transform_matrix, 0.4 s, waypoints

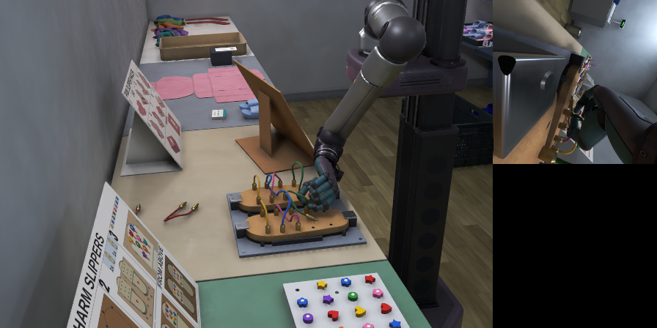R 374 347 56, 83 37 -41, -42 91 -3, 2, tips 18 35 105, 18 58 107, 7 44 70, -10 41 62, -22 40 56. Base. Camera 629 1441 689, -10 -90 -42, -99 13 -4
matrix: -0.362 -0.422 0.831 0.374 -0.200 0.906 0.374 0.347 -0.911 -0.031 -0.412 0.056; gripper: 0.002; thumb: 0.018 0.035 0.105; index: 0.018 0.058 0.107; middle: 0.007 0.044 0.070; ring: -0.010 0.041 0.062; little: -0.022 0.040 0.056
base: 0.000 0.000 0.000

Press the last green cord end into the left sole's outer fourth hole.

matrix: -0.485 -0.308 0.818 0.357 -0.159 0.951 0.264 0.352 -0.860 -0.002 -0.510 0.072; gripper: 0.013; thumb: 0.017 0.028 0.107; index: 0.018 0.066 0.107; middle: 0.007 0.044 0.074; ring: -0.010 0.041 0.066; little: -0.022 0.040 0.058
